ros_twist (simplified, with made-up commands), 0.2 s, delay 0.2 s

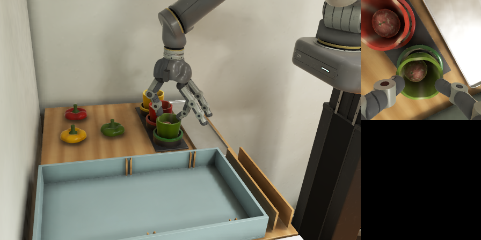R 536 -106 110, 0 0 -100, -82 57 0, 43, tips 0 -36 176, 30 115 164, 0 31 178, -30 115 164. Camera 835 862 596, -29 -84 -45, -95 29 7

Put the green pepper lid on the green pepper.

twist: {linear: {x: 0.035, y: -0.017, z: 0.018}, angular: {x: 0.00, y: 0.00, z: 0.00}}
gripper: {position: 0.032}
thumb: {thumb_x: 0.000, thumb_y: 0.050, thumb_z: 0.000}
index: {index_x: 0.000, index_y: 0.019, index_z: -0.013}
middle: {middle_x: 0.000, middle_y: -0.054, middle_z: 0.000}
ring: {ring_x: 0.000, ring_y: 0.016, ring_z: -0.016}
